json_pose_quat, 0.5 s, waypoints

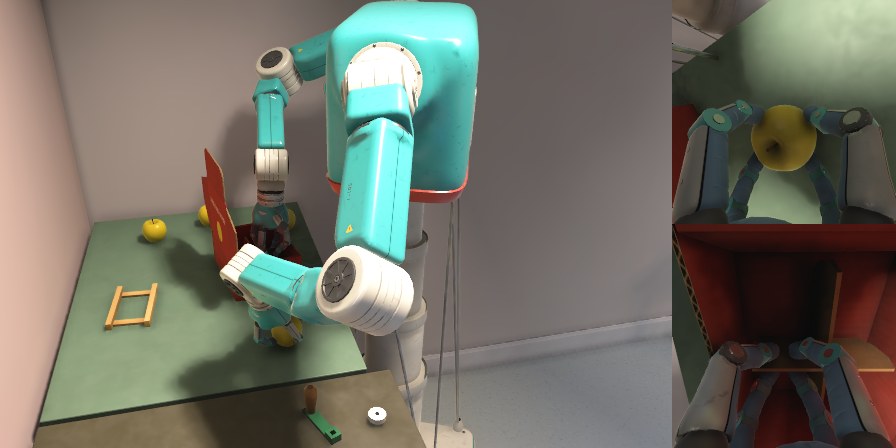R 295 17 51, 7 1 -100, 98 -19 6, 17, tips 0 -15 123, 15 0 123, 0 15 123, -15 0 123. L 185 271 37, -13 -48 -87, -78 59 -21, 52, tips 0 32 123, 32 0 122, 0 -33 123, -33 0 123. Base. Camera -93 1146 733, 18 -87 -46, -98 -20 0
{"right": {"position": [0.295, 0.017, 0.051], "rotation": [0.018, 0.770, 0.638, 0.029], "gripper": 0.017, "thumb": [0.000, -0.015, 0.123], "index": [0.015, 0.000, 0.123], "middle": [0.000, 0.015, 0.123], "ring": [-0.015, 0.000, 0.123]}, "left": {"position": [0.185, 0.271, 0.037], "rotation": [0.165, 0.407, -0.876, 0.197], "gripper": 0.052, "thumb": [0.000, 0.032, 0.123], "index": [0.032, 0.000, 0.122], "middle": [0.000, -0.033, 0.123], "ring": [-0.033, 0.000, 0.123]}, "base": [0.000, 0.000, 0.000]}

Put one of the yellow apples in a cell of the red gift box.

{"right": {"position": [0.295, 0.017, 0.078], "index": [0.016, 0.000, 0.123], "middle": [0.000, 0.016, 0.123]}, "left": {"position": [0.185, 0.264, 0.059], "rotation": [0.163, 0.395, -0.883, 0.196], "gripper": 0.037, "thumb": [0.000, 0.015, 0.116], "index": [0.010, 0.000, 0.114], "middle": [0.000, -0.009, 0.113], "ring": [-0.009, 0.000, 0.114]}}
